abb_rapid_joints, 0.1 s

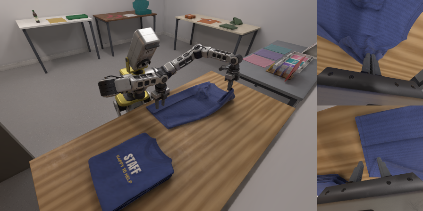R joints 124 11 -94 106 -57 84 -98, 305 26 902, 0 0 -100, -17 99 0, 40. L joints -16 121 13 72 120 -86 1, 419 543 933, 13 2 -99, -17 98 -1, 3. Torso joints 211. Base. Camera 925 -372 1540, -64 40 -65, 51 86 2
T_ROB_R: MoveAbsJ [124.3,11.4,-94.2,105.9,-56.8,84.1,-98.3], vmax, fine, tool0;
T_ROB_R: g_MoveTo 40.4;
T_ROB_L: MoveAbsJ [-15.7,120.7,12.7,71.9,119.8,-86.4,0.8], vmax, fine, tool0;
T_ROB_L: g_MoveTo 2.9;
Set_torso [210.9];
Set_base [0.0,0.0,0.0];

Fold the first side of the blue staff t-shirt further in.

T_ROB_L: MoveAbsJ [-5.1,116.4,7.9,79.1,115.4,-87.8,3.8], vmax, fine, tool0;
T_ROB_L: g_MoveTo 1.0;
